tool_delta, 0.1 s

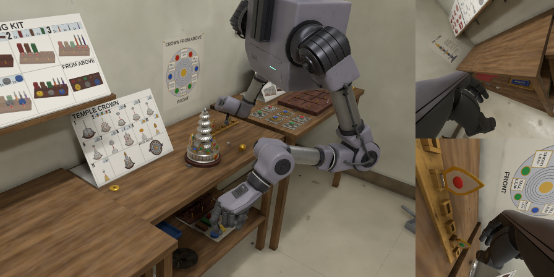R 145 799 1895, 49 52 69, -80 -3 59, 18, tips 15 30 124, 22 63 125, 5 63 125, -11 40 66, -27 37 60. L 90 691 844, -3 100 -8, 95 5 31, 40, tips 15 -19 124, 23 -75 125, 5 -74 125, -11 -40 66, -27 -38 59. Base. Camera 888, 2 45 89, 100 -5 0

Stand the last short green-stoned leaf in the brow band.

R503497504500501500501t500500500i500500500m500501500r500500500l500500499 L500500500500500500501t500500500r500500500l500500499 B500500500
